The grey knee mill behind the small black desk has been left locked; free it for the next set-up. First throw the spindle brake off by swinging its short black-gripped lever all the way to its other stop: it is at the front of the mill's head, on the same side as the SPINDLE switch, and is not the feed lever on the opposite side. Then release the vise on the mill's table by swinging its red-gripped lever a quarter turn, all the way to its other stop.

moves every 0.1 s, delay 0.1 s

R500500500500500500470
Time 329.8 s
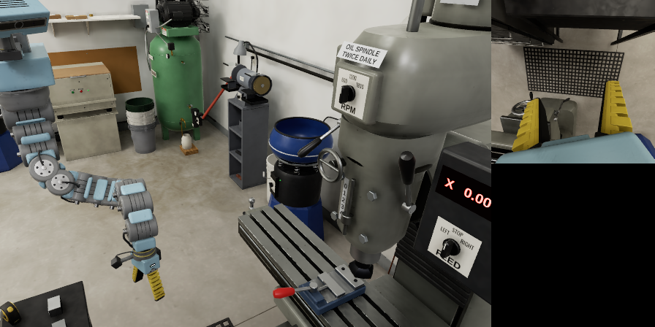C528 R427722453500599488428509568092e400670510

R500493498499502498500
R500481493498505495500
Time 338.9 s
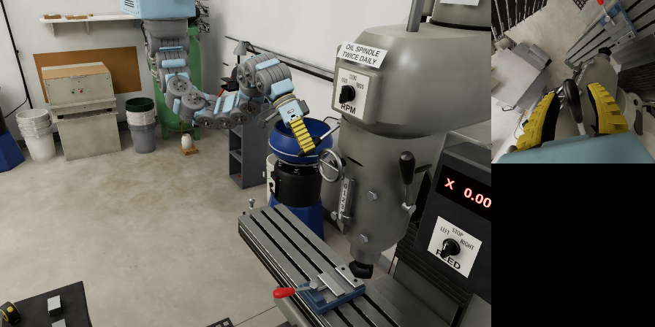C528 R544607466543572446516553583050e507597544

R500500500500500500460
R500500500500500500460
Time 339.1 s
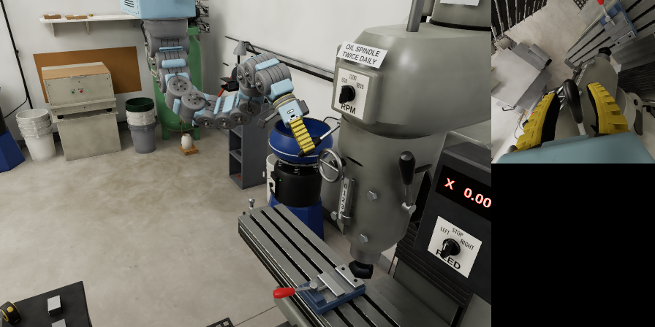C528 R544607466543572446516553583050e507597544

R500500500500500500460
R500500500500500500469
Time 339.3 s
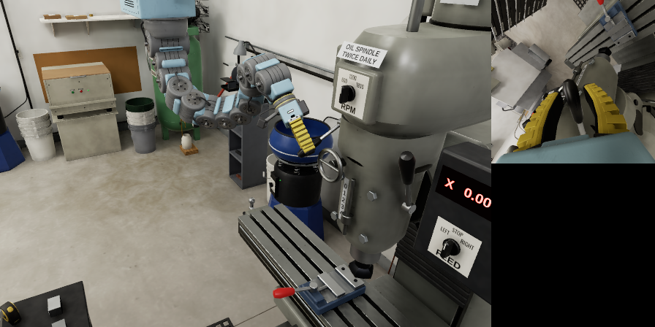C528 R544607466543572446516553583030e507597544

hold
hold
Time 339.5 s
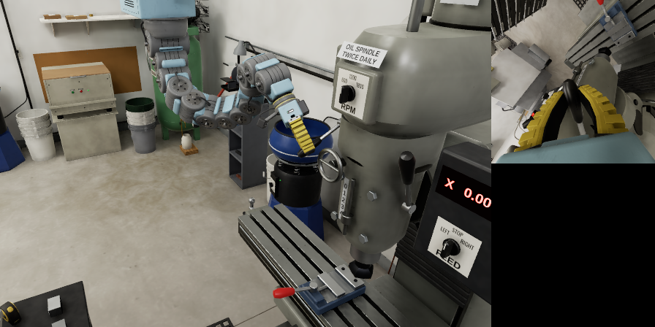C528 R544607466543572446516553583019e507597544

hold
hold
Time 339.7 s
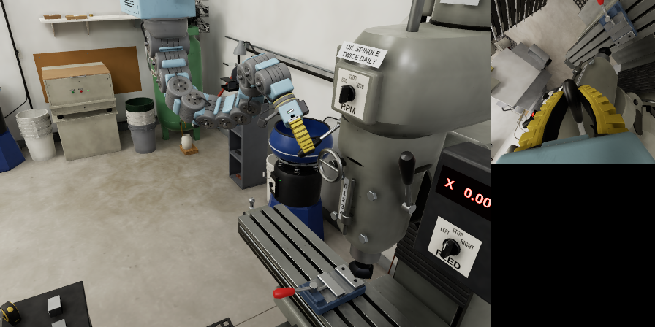C528 R544607466543572446516553583019e507597544

R498498498497500504500
R496494496495500509500
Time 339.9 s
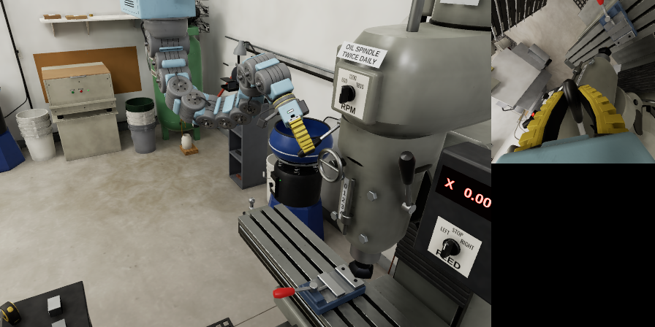C528 R544607466543572445516554583019e507597544

R494489493493500513500
R491483491491500515500
